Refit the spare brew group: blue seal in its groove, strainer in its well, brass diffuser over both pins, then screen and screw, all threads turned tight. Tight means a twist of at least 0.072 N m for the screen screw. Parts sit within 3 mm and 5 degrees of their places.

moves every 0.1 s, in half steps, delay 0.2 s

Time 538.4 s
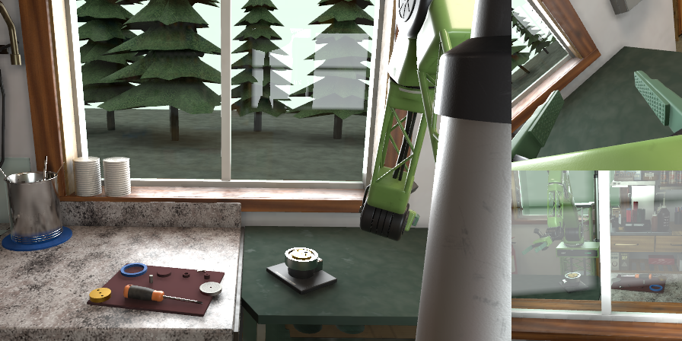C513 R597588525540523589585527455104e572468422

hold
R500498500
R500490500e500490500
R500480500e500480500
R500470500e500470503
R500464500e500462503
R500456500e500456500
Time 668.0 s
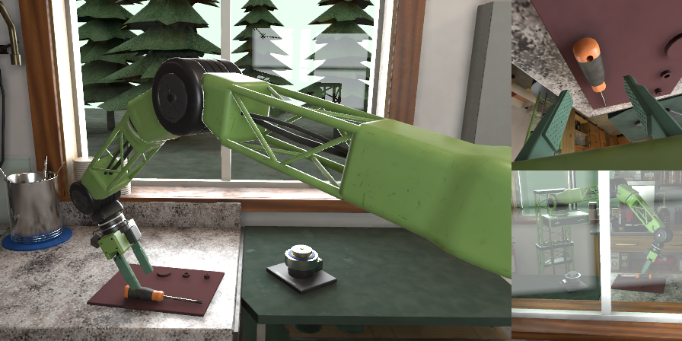C513 R433626493543590494515500599073e477507431

R492440501
R494462501
R496482502
hold
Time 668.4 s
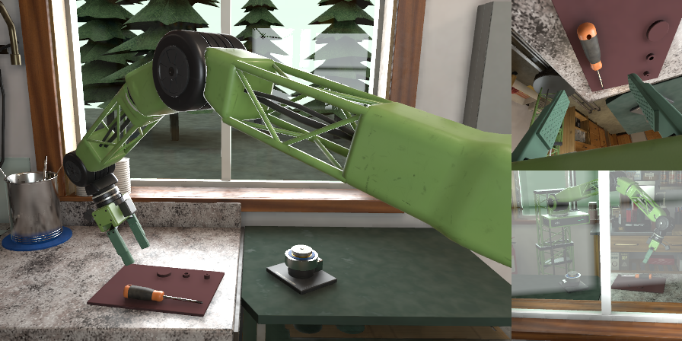C513 R431609493543590494515500599085e478497428

R500498500
hold
hold
hold
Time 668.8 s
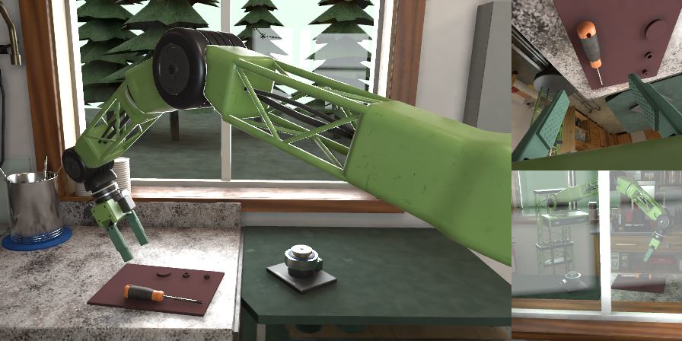C513 R430607493543590494515500599085e478496428

hold
hold
hold
hold
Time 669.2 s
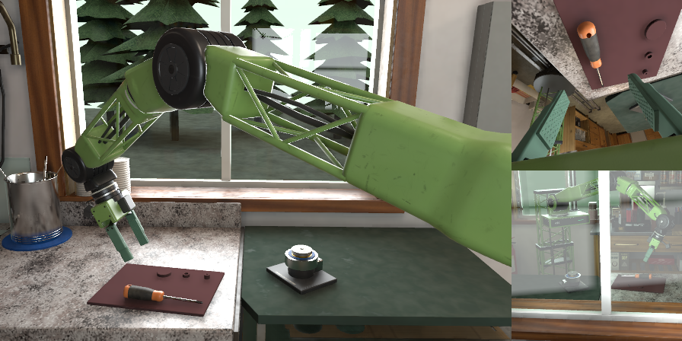C513 R430607493543590494515500599085e478496428

hold
hold
hold
hold
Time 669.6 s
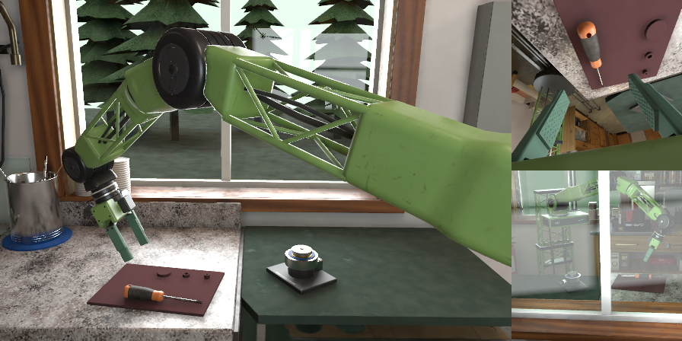C513 R430607493543590494515500599085e478496428

done
